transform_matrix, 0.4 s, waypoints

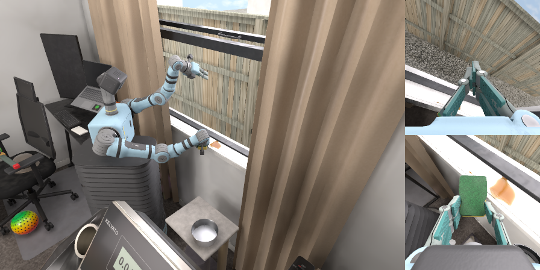R 520 62 904, -3 70 -71, 100 2 -1, 49. L 533 181 1306, 65 60 -47, 76 -47 45, 0. Camera 547 -1195 1758, -2 85 -53, 100 2 1
right matrix: -0.006 1.000 -0.025 0.520 0.710 0.022 0.704 0.062 0.704 -0.014 -0.710 0.904; gripper: 0.049
left matrix: -0.054 0.760 0.648 0.533 0.651 -0.466 0.600 0.181 0.758 0.454 -0.469 1.306; gripper: 0.000

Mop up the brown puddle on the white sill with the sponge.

right matrix: -0.034 0.999 -0.032 0.525 0.739 0.046 0.672 0.135 0.673 -0.001 -0.740 0.911; gripper: 0.048
left matrix: -0.053 0.759 0.648 0.533 0.651 -0.466 0.599 0.182 0.757 0.454 -0.470 1.306
